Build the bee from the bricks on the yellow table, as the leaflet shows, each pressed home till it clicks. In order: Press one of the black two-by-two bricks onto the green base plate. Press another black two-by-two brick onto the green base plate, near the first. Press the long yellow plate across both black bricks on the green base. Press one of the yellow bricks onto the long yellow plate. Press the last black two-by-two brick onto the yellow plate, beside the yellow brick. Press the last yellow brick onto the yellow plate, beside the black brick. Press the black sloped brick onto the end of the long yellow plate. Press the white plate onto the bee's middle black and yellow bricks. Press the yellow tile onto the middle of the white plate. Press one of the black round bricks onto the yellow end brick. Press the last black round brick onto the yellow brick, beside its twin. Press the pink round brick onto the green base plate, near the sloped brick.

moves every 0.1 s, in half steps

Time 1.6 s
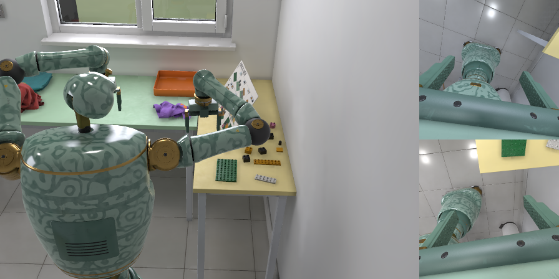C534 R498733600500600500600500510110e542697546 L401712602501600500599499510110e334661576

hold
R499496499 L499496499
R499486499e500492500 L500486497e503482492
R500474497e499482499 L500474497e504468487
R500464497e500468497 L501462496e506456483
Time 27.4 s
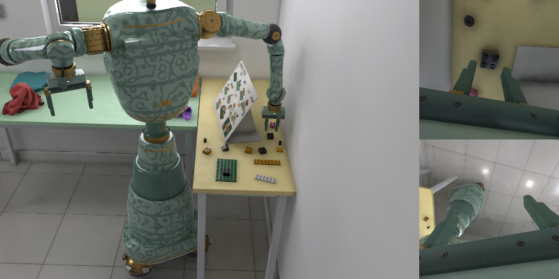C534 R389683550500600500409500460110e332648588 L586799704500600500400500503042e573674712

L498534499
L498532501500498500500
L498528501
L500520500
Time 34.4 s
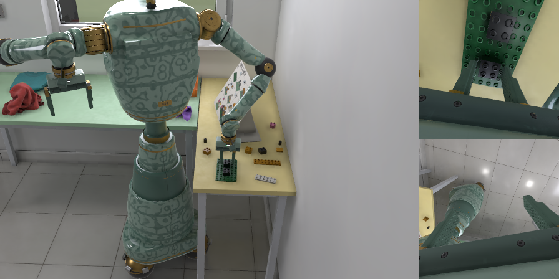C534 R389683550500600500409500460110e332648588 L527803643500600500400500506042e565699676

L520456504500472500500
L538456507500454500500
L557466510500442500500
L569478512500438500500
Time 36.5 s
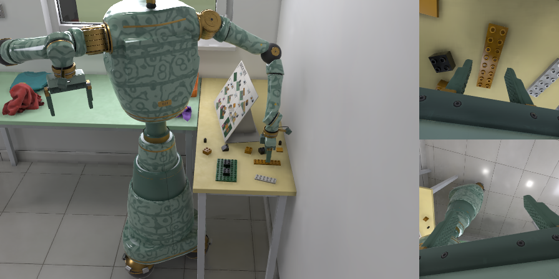C534 R389683550500600500409500460110e332648588 L575802651500600500495500400055e572688692

L500510500
L502522499
L500528500
L499526498500498500500
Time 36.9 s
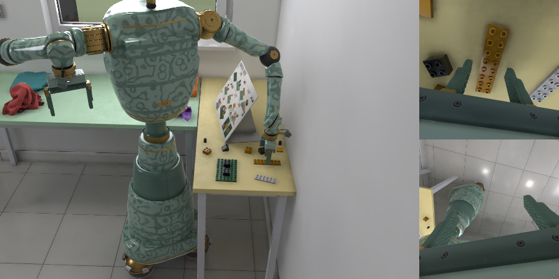C534 R389683550500600500409500460110e332648588 L575806651500600500495500400055e571691690

L500522500
L500516500
L500508500
L500502500500500500460
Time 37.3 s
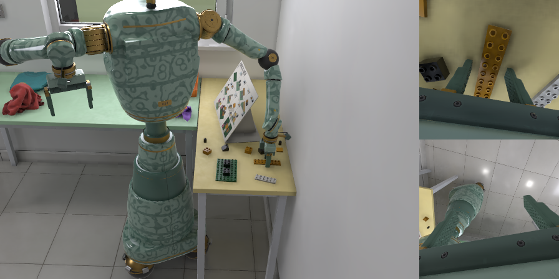C534 R389683550500600500409500460110e332648588 L575809650500600500495500400054e569694689

L500500500500500500460
L500500500500500500460
hold
L500498500
L500486500e508486500
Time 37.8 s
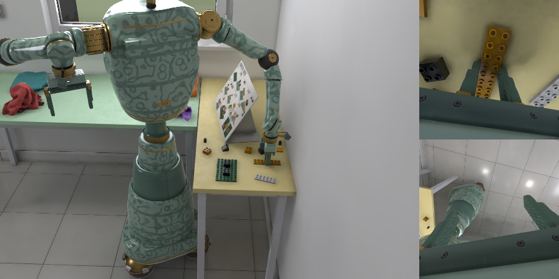C534 R389683550500600500409500460110e332648588 L575809651500600500495500400031e569694689

L500470500500502500500
L491452499500516500500
L479444494500532500500
L459450488500548500500
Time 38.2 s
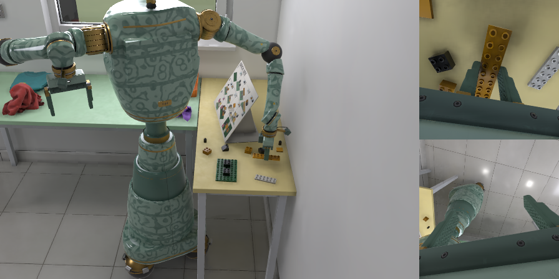C534 R389683550500600500409500460110e332648588 L573799649500600500480500402031e573687691

L438464481500558500500
L426474477500564500500
L423482475500566500500
L422488476500568500500
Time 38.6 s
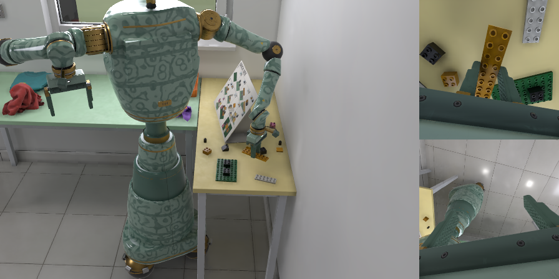C534 R389683550500600500409500460110e332648588 L559794645500600500443500418031e573686691

L423492475500566500500
L421496474501566502500
L421500474501566502500e488518455
L420504476500566500500e485520450
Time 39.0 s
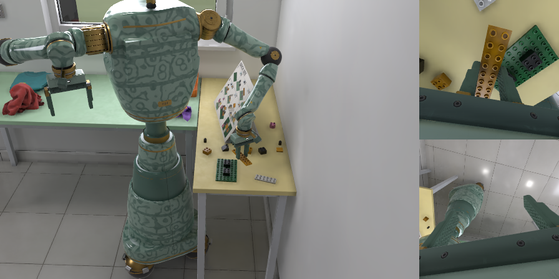C534 R389683550500600500409500460110e332648588 L541794640500600499409500459031e571689684

L424508477500564500500
L432516481500558500500
L444522482500550500500
L463524488500538500500
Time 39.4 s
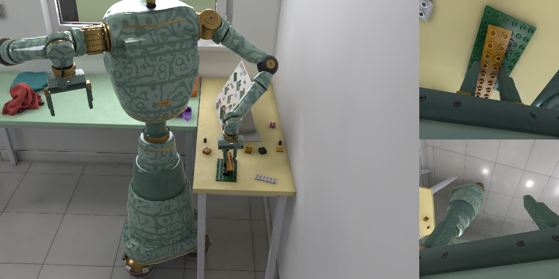C534 R389683550500600500409500460110e332648588 L528797635500600499400500497031e567695674

L479522494500528500500
L492514500
L498506501500504500500
hold
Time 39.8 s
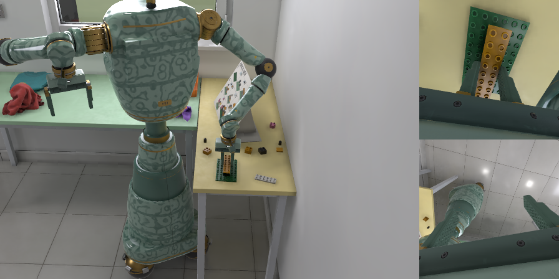C534 R389683550500600500409500460110e332648588 L526800635500600500400500507031e565697672

L500498500
hold
L501502502
L501506502
L499506502
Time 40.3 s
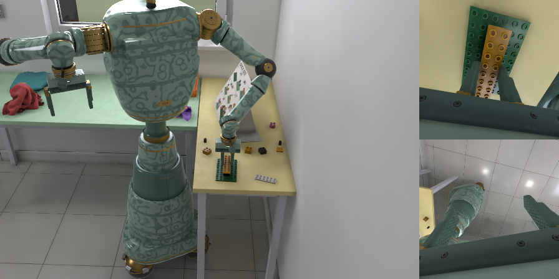C534 R389683550500600500409500460110e332648588 L526801635500600500400500507031e565698672

L500506500
L500506500
L500506500
L500506500
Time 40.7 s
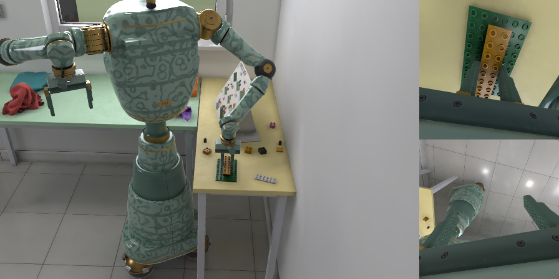C534 R389683550500600500409500460110e332648588 L526802635500600500400500507031e564698672

L500506500
L500510500
L500516500
L500520500
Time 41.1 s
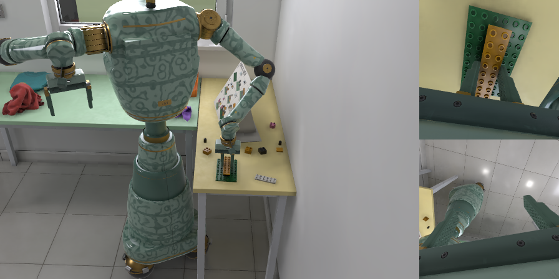C534 R389683550500600500409500460110e332648588 L526802635500600500400500507031e564699671

L500522500
hold
hold
L501510502
L501502502
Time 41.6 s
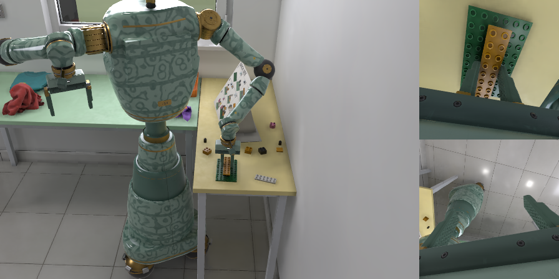C534 R389683550500600500409500460110e332648588 L526803635501600500400501507031e564699671

L500500500
hold
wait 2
L499500502500500500512
hold
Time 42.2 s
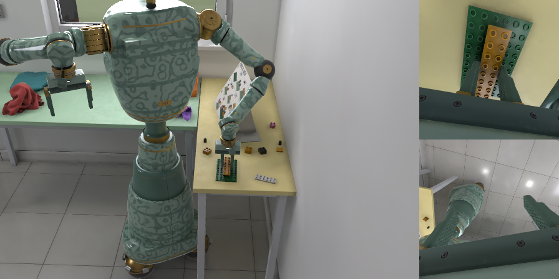C534 R389683550500600500409500460110e332648588 L526803635501600500400501507031e564699671

hold
hold
L500500500
hold
L500498500
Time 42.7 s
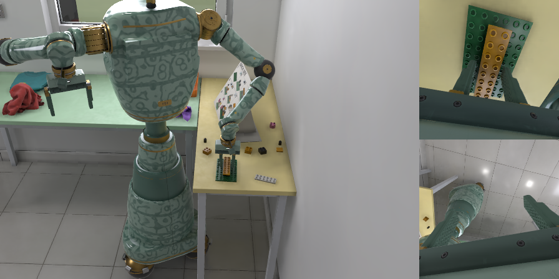C534 R389683550500600500409500460110e332648588 L526803635500600500400500507043e563699672

L500488500
L503474503500498500513
L510462514500482500500
L523458528500462500500
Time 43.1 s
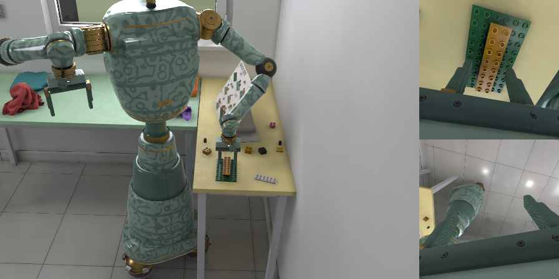C534 R389683550500600500409500460110e332648588 L527798636500600500400500502056e566697674

L537462547500448500500
L548472563501440502500e529462568
L553482572500436500500e526462572
L554490573500436500500
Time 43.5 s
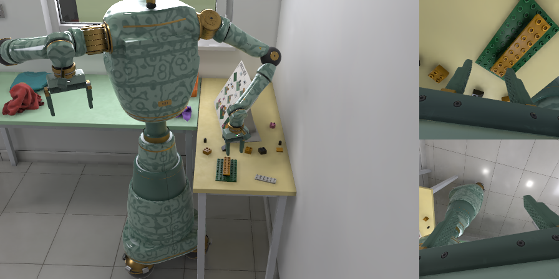C534 R389683550500600500409500460110e332648588 L536792648500600500408500462056e572689687

L554496573500438500500
L553500572500438500500
L553508570500440500500
L552514566500442500500
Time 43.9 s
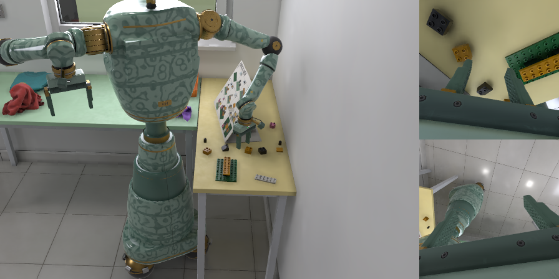C534 R389683550500600500409500460110e332648588 L547792663500600500434500425056e574683701

L542520556500450500500
L532522543500458500500
L521524527500468500500
L511522515500478500500
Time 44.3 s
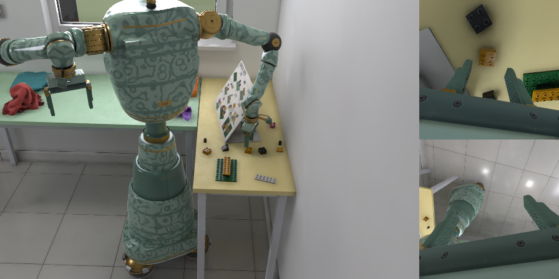C534 R389683550500600500409500460110e332648588 L555797672500600500460500408056e573681706

L502514506500490500500
hold
hold
hold
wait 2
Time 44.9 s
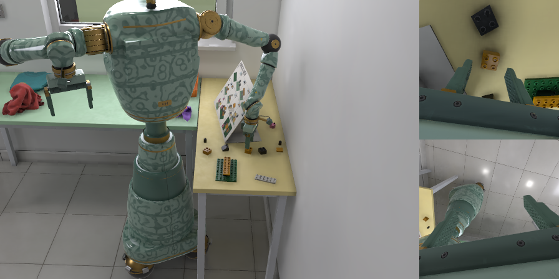C534 R389683550500600500409500460110e332648588 L555799672500600500464500407056e573683705

hold
hold
L498512499500496500500
L497526497500494500500
L499532498
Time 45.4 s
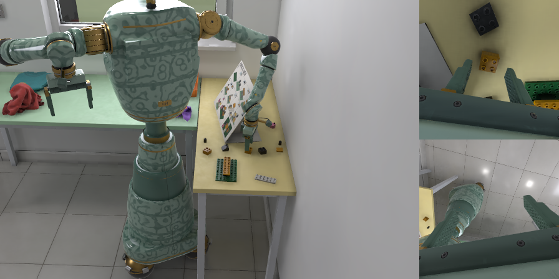C534 R389683550500600500409500460110e332648588 L554802672500600500467500406056e572685704

L500532500500498500500
L500526500
L500520500500500500460e496512487
L501510502499500498460e499506490
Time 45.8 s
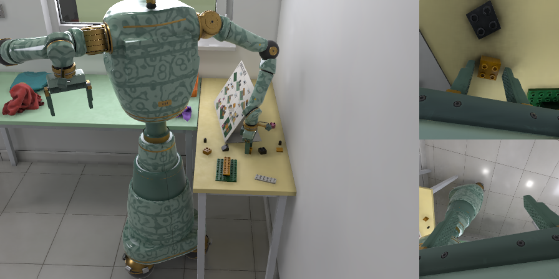C534 R389683550500600500409500460110e332648588 L555807672500600500467500406033e571689702

L500504500500500500460
L500500500500500500490
L500498500500500500490
L498490501500506500490
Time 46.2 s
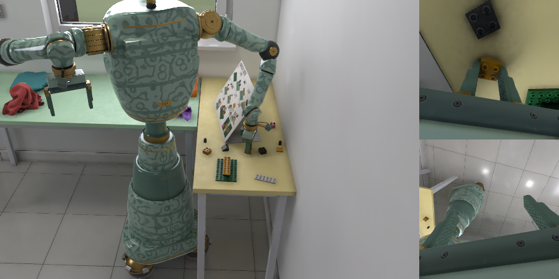C534 R389683550500600500409500460110e332648588 L555807672500600500467500406030e571689701

L494478495500516500500
L484468482500530500500
L476462468500542500500
L464462457500552500500
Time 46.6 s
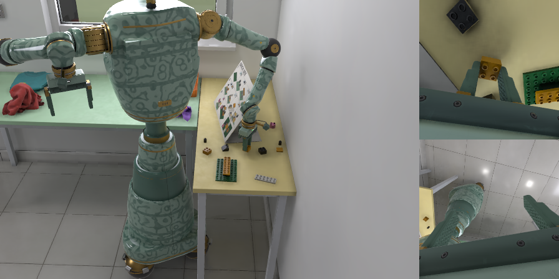C534 R389683550500600500409500460110e332648588 L551800667500600500446500416030e572686701

L457466448500558500500
L451472442500560500500
L451476442500560500500
L449480442500560500500
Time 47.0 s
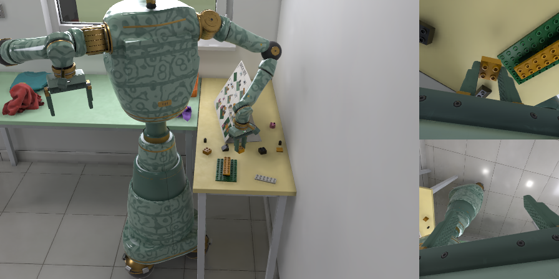C534 R389683550500600500409500460110e332648588 L541795656500600500415500447030e573687694

L448484441500560500500
L450490440500558500500e491516436
L451496442500556500500
L458504450500550500500
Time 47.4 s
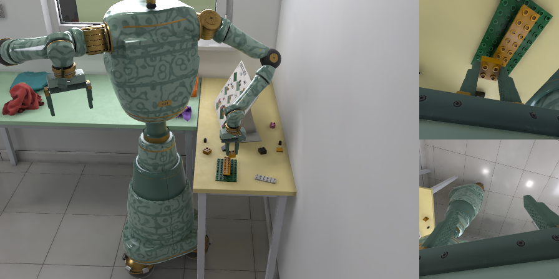C534 R389683550500600500409500460110e332648588 L530793644500600500401500486030e571691682

L467512460500540500500
L477516473500530500500
L488516487500522500500
L494512495
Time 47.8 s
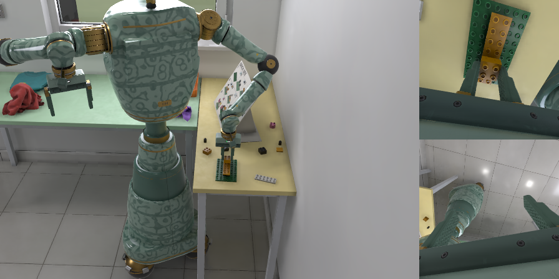C534 R389683550500600500409500460110e332648588 L526796639500600500400500507030e567694674

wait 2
L501498502
hold
L501502502
L499504504
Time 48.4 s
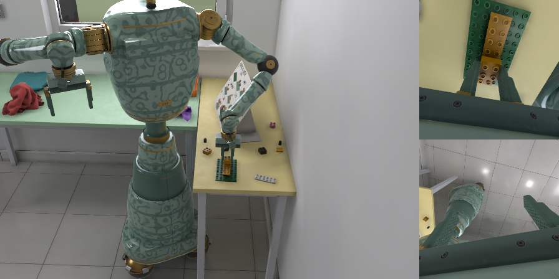C534 R389683550500600500409500460110e332648588 L527797639500600500400500506030e567695674

L499504502
L501504502
L500506500
L500506500
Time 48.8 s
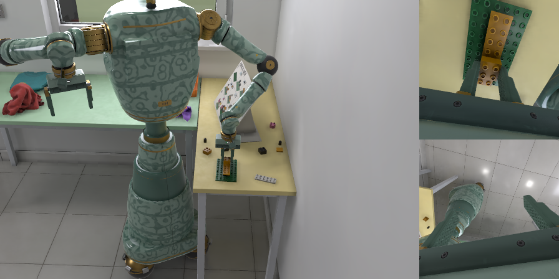C534 R389683550500600500409500460110e332648588 L526798639500600500400500506030e567695674

L500506500
L500506500
L501510502
L501514502
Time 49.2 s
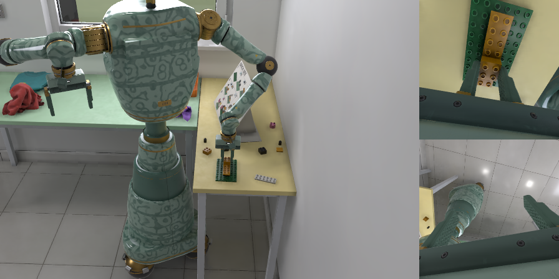C534 R389683550500600500409500460110e332648588 L526799639500600500400500506030e566696674

L501516502
L501516502
L501518502
L501516502
L501510502
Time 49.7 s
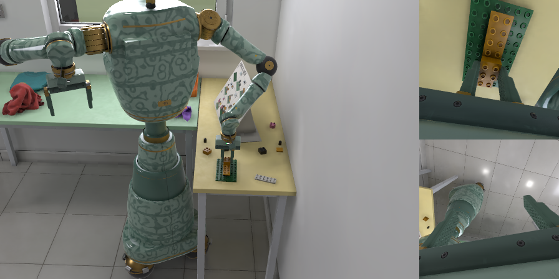C534 R389683550500600500409500460110e332648588 L526799639500600500400500506030e566696674

L501502502
hold
L501500502
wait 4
L501502502
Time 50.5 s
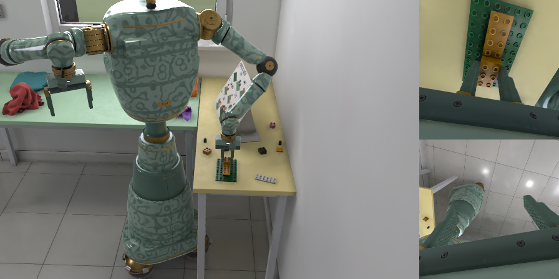C534 R389683550500600500409500460110e332648588 L526799639500600500400500506030e566696674

hold
hold
L500500500
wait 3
L500500500500500500512
hold
hold
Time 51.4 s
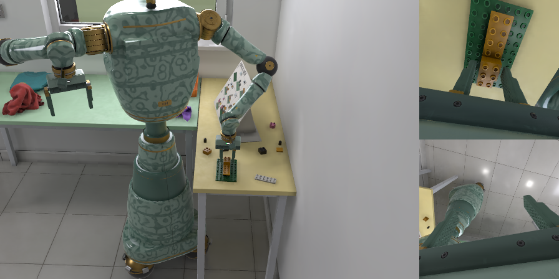C534 R389683550500600500409500460110e332648588 L527799639500600500400500506042e566696674

hold
L501494502
L501482502
L508470506500506500513
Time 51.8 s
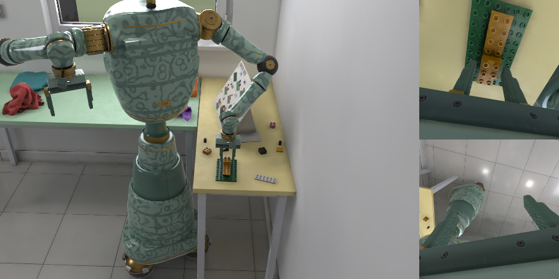C534 R389683550500600500409500460110e332648588 L527797640500600500400500507045e567695675

L521460514501518502500
L540458529501532502500
L565466547500546500500
L583480558500556500500
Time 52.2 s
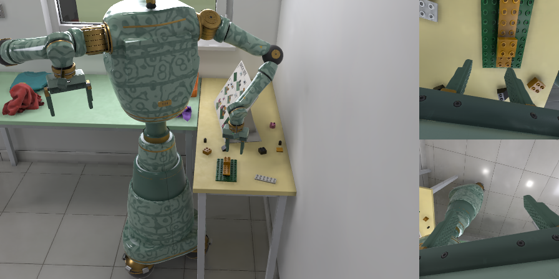C534 R389683550500600500409500460110e332648588 L537790647500600500405500533055e572687682

L591492564502558499500
L593500566502560499500
L593506566500560500500
L591512566500560500500
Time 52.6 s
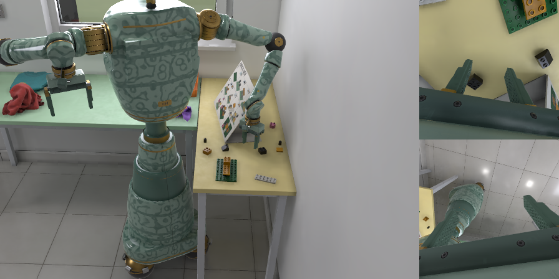C534 R389683550500600500409500460110e332648588 L556790660499600500427500569055e576677695

L583518558500554500500
L572522551502548499500
L557526541502542499500
L543526531500534500500
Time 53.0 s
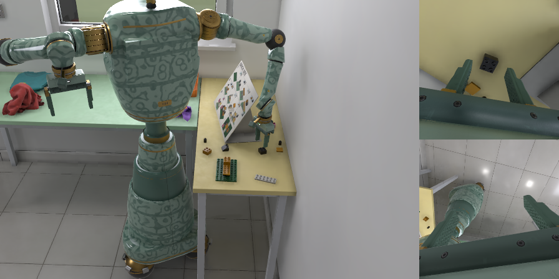C534 R389683550500600500409500460110e332648588 L570795670500600500453500588055e576675700

L524526518500524500500
L511520509499516498500e496518495
L503510503e497510503
L501502502
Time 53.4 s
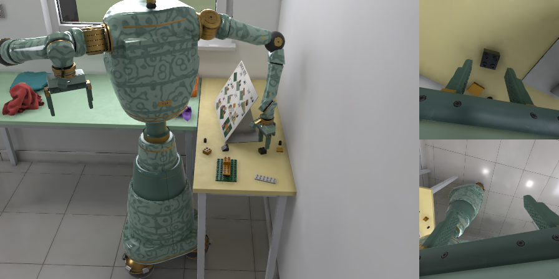C534 R389683550500600500409500460110e332648588 L572798672500600500462500592055e576677699

hold
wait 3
L498500499
hold
hold
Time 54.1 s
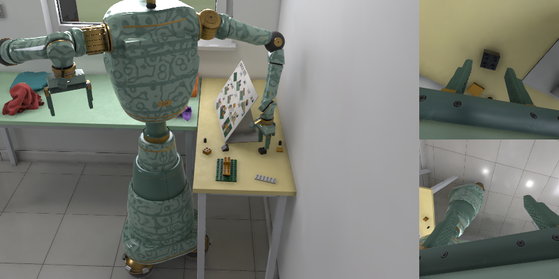C534 R389683550500600500409500460110e332648588 L572798672500600500462500592055e575678699

L500498500
hold
L500500500
L498510501501504502500
L496522501501508502500
L498532501500506500500
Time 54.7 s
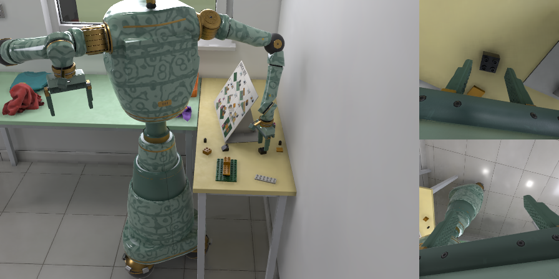C534 R389683550500600500409500460110e332648588 L571802672499600500465500594055e575679697

L498534501
L500528500500502500500
L501520502500502500460
L500512500500500500460
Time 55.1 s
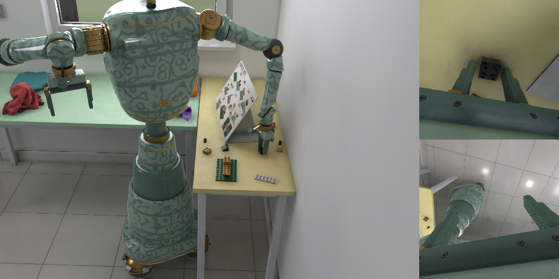C534 R389683550500600500409500460110e332648588 L571807672500600500466500594031e574684694

L501504502500500500460
L500502500500500500490
L500500500499500498490
L499492498499496498490
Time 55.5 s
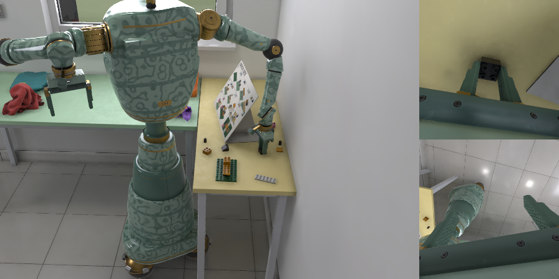C534 R389683550500600500409500460110e332648588 L571807672500600500466500594030e574684694

L496480495500490500500
L483468486500482500500
L469460474500472500500
L453456456500462500500
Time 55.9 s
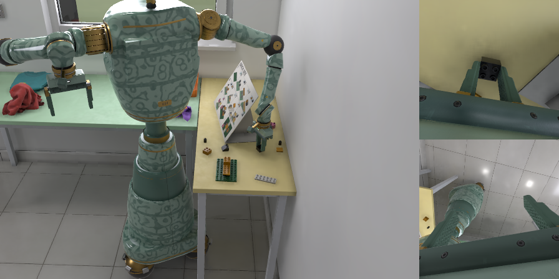C534 R389683550500600500409500460110e332648588 L567800668500600500451500587030e575681697

L436458442500454500500
L428462434500450500500
L423468432500448500500
L420472428498446501500
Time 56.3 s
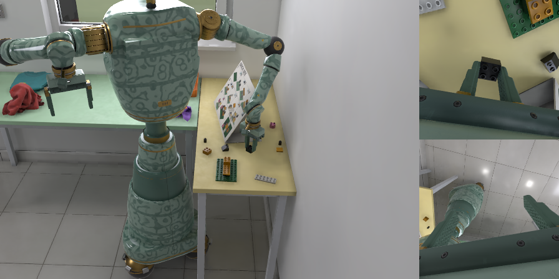C534 R389683550500600500409500460110e332648588 L552792654500600500424500565030e575682694

L420478428498446501500e492524448
L419482426500446500500
L419486426500448500500
L422494430499450502500
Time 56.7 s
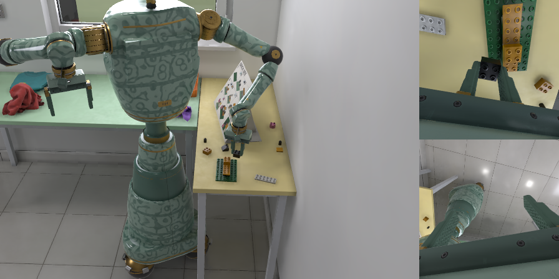C534 R389683550500600500409500460110e332648588 L536789639500600500405500532030e572688682

L431502438498454501500
L448516453498462501500
L463530469500472500500
L481534485500484500500
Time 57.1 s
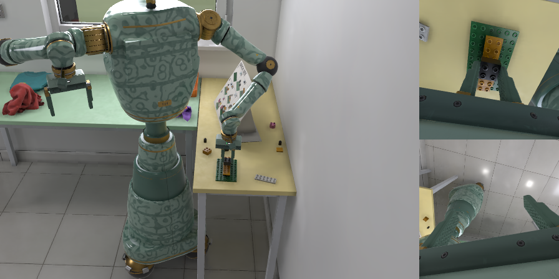C534 R389683550500600500409500460110e332648588 L526793630500600500400500510030e566696672

L494528495
L501518502
hold
L500500500
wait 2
